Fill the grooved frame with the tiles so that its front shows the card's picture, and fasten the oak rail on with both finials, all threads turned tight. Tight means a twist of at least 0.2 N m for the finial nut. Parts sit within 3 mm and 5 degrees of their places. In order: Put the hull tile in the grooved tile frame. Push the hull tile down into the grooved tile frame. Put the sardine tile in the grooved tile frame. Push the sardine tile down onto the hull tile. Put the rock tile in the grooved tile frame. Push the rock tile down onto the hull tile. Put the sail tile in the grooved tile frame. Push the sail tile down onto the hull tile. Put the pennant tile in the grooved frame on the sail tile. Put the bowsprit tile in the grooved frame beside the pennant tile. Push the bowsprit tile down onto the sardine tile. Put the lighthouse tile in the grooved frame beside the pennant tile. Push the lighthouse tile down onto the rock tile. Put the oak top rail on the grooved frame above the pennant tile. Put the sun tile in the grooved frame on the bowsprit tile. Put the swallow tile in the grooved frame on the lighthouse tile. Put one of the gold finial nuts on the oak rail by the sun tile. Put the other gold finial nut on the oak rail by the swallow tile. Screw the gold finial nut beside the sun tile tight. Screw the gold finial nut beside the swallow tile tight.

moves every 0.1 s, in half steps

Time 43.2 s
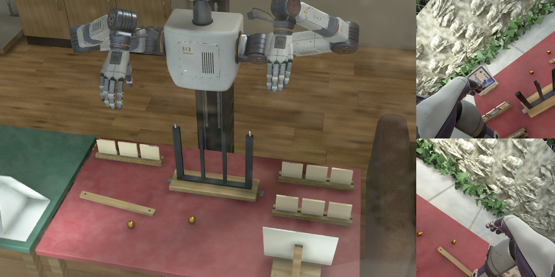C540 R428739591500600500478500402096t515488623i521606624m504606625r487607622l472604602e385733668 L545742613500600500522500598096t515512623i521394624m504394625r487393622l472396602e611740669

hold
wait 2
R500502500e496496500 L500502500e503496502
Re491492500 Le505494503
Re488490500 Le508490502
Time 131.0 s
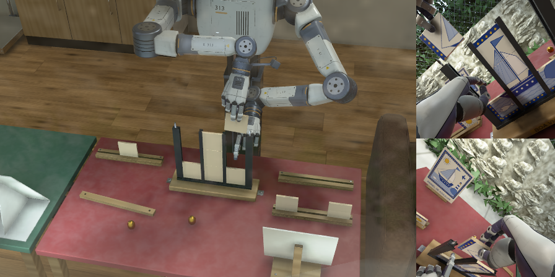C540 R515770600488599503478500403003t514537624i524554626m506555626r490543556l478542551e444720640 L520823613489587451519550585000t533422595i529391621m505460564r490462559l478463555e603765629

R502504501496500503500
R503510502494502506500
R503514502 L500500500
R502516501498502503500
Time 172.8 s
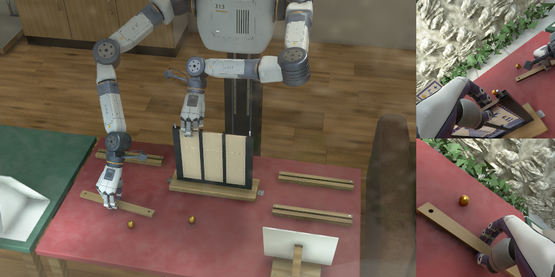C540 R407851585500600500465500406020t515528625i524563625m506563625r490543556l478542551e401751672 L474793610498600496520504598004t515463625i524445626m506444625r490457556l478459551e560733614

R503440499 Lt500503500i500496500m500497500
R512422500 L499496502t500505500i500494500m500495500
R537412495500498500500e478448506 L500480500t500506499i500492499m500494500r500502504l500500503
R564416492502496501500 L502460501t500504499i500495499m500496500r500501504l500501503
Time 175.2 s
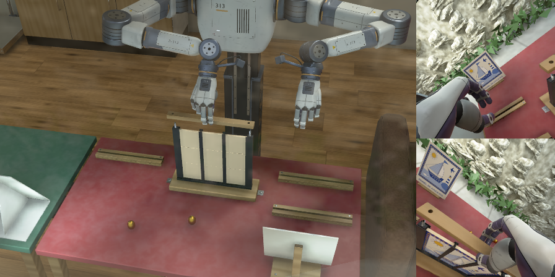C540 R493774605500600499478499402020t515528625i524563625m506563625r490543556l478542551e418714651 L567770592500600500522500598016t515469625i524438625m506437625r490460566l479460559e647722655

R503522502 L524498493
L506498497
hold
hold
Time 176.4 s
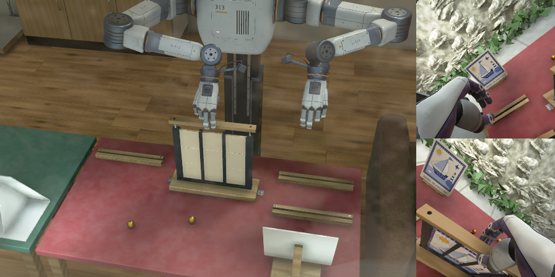C540 R494780605500600501480501402019t514528625i524563625m506562625r490543556l478542551e419717650 L570770591500600500522500598016t515469625i524438625m506437625r490460566l479460559e648722657

hold
hold
R500500500501502498500
R500500500501506498500
hold
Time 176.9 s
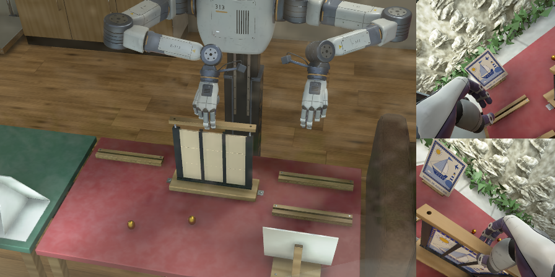C540 R494780605501600502478502402019t514528625i524562625m506562625r490543556l478542551e419717650 L570770591500600500522500598016t515469625i524438625m506437625r490460566l479460559e648722657

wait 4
R502500501
R502502501
R500506500
R500508500
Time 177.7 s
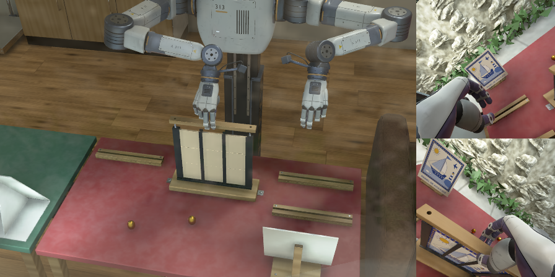C540 R494780605501600502478502403019t514528625i524562625m506562625r490543556l478542551e419717650 L570770591500600500522500598016t515469625i524438625m506437625r490460566l479460559e648722657

R500510500
R500510500
hold
hold
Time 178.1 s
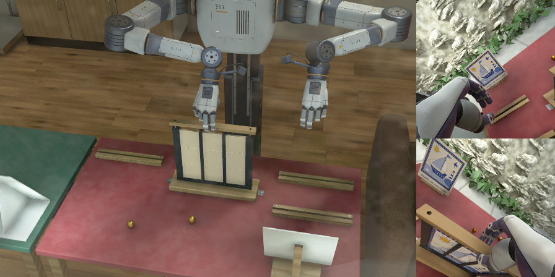C540 R494782605501600502478502403019t514528625i524562625m506562625r490543556l478542551e420718650 L570770591500600500522500598016t515469625i524438625m506437625r490460566l479460559e648722657

hold
R500506500t502515496
R500514500
R500520500
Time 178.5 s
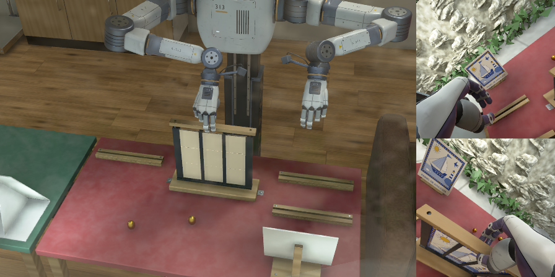C540 R494783605501600502478502403019t514528625i524562625m506562625r490543556l478542551e420719650 L570770591500600500522500598016t515469625i524438625m506437625r490460566l479460559e648722657

R500520500
hold
hold
hold
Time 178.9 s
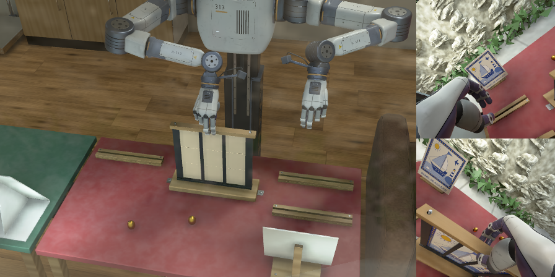C540 R494786605501600502478502403019t514528625i524562625m506562625r490543556l478542551e420721650 L570770591500600500522500598016t515469625i524438625m506437625r490460566l479460559e648722657

R500500500
hold
Rt501508498i500497499m500496498
Rt500501500i500500501m500499500
Rt500498500i500502500m500502500
Rt500496500i500504500m500504500
Rt500491499i500510499m500511499r500499502l500499501
Rm500510500r500497503l501498505
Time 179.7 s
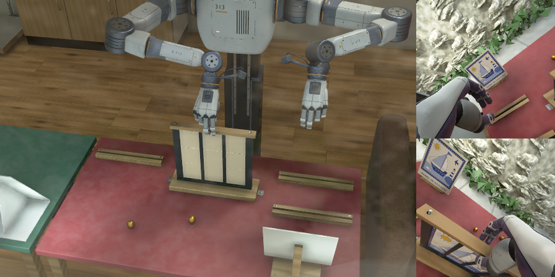C540 R494786605501600502478502403033t514522624i524570625m506570625r490542557l478541552e420721650 L570770591500600500522500598016t515469625i524438625m506437625r490460566l479460559e648722657

Rt501496500m500506500r500498506l500499503
Rr500499504l501499506
Rl500499504
Rt500501500r500500502
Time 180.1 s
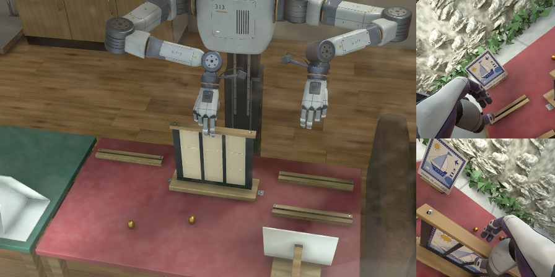C540 R494786605501600502478502403039t515519625i524574625m506573625r490541562l478540558e420721650 L570770591500600500522500598016t515469625i524438625m506437625r490460566l479460559e648722657

R500490500r500500502
R500472500l501500501
R489452503r500500502l501500501e488470509
R470440509r500500502e469458524
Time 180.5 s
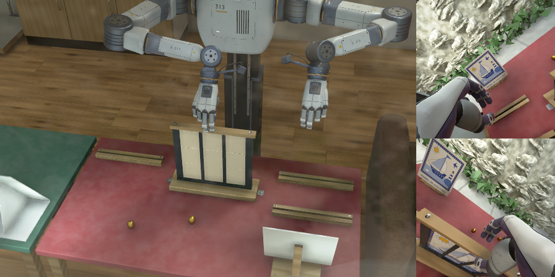C540 R493780606501600502478502403039t515520625i524574625m506573625r490540564l479539559e419718650 L570770591500600500522500598016t515469625i524438625m506437625r490460566l479460559e648722657

R438446516r500500502
R409466523
R390484528500500500500
R383494529499500502500e409498589
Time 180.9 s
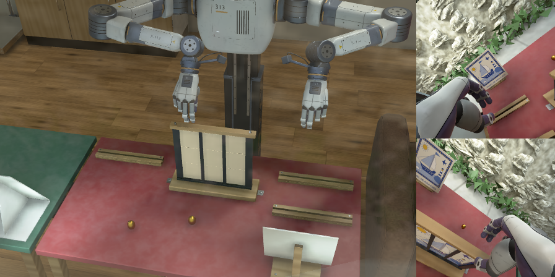C540 R475773610501600501478501403039t515520625i524574625m506573625r490540566l479539559e405714662 L570770591500600500522500598016t515469625i524438625m506437625r490460566l479460559e648722657

R385494530e413498598
R386494528e421502605
R389494530e430508610
R388494529e439510615
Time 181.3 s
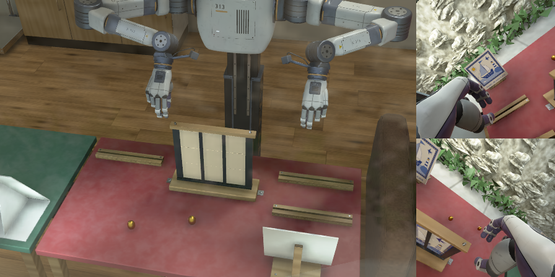C540 R453772616500600501478501403039t515520625i524574625m506573625r490540566l479539559e389714682 L570770591500600500522500598016t515469625i524438625m506437625r490460566l479460559e648722657

R385492530e448510618
R386494528e458512616
R389494527499500502500
R393494528
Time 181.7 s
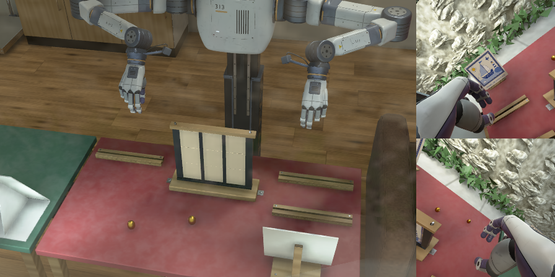C540 R431771622500600500478500402039t515520625i524574625m506573625r490540566l479539559e381717705 L570770591500600500522500598016t515469625i524438625m506437625r490460566l479460559e648722657

R411494524
R436496517
R461498508
R483500502500500500500 L501502498
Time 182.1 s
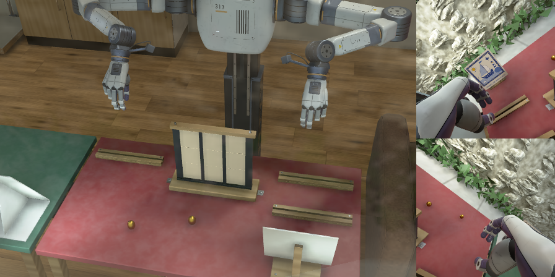C540 R419770625500600500478500402039t515520625i524574625m506573625r490540566l479539559e379720718 L570770591500600500522500598016t515469625i524438625m506437625r490460566l479460559e648722657

hold
hold
hold
hold
R500506500 L500506500
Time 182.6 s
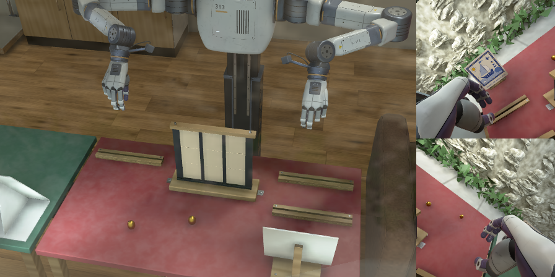C540 R419770625500600500478500402039t515520625i524574625m506573625r490540566l479539559e379720719 L570770591500600500522500598016t515469625i524438625m506437625r490460566l479460559e648722657

R500516500e500514500 L500516500e500518500
R500530500e500528500 L500530500e500534500
R500540500e500540500 L500542500e500544500
R500550500e500542500 L500550500e500542500
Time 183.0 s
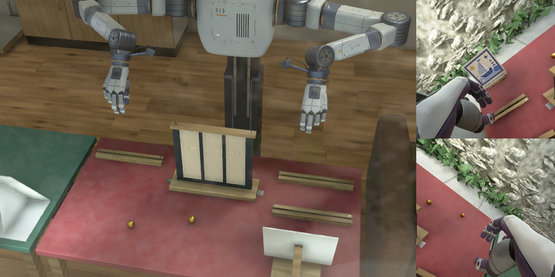C540 R419775625500600500478500402039t515520625i524574625m506573625r490540566l479539559e379724719 L570775591500600500522500598016t515469625i524438625m506437625r490460566l479460559e648727657

R500550500e500542500 L500548500e500540500
R500544500e500540500 L500544500e500540500
R500538500e500540500 L500538500e500540500
R500540500e500540500 L500540500e500542500
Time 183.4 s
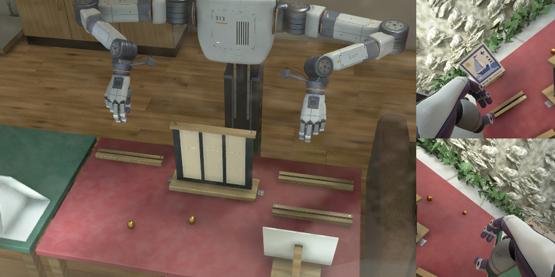C540 R419784625500600500478500402039t515520625i524574625m506573625r490540566l479539559e379732719 L570784591500600500522500598016t515469625i524438625m506437625r490460566l479460559e648735657

R500542500e500542500 L500540500e500542500
R500540500e500542500 L500540500e500542500
R500538500e500540500 L500538500e500540500
R500540500e500540500 L500540500e500540500
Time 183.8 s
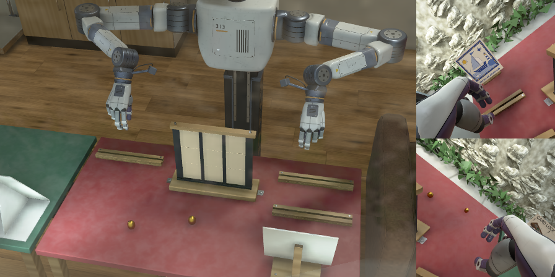C540 R419793625500600500478500402039t515520625i524574625m506573625r490540566l479539559e379741719 L570792591500600500522500598016t515469625i524438625m506437625r490460566l479460559e648743657

R500540500e500540500 L500540500e500540500
R500542500e500542500 L500544500e500542500
R500540500e500540500 L500540500e500540500
R500540500e500540500 L500540500e500540500
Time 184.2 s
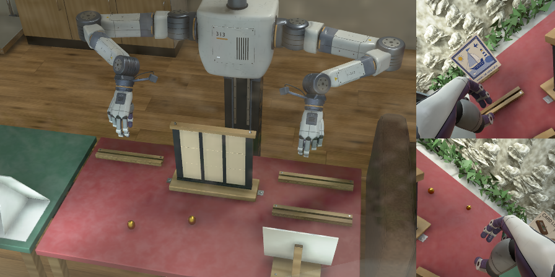C540 R419801625500600500478500402039t515520625i524574625m506573625r490540566l479539559e379749719 L570801591500600500522500598016t515469625i524438625m506437625r490460566l479460559e648751657

R500538500e500538500 L500538500e500538500
R500536500e500538500 L500538500e500538500
R500538500e500538500 L500538500e500538500
R500536500e500538500 L500536500e500538500
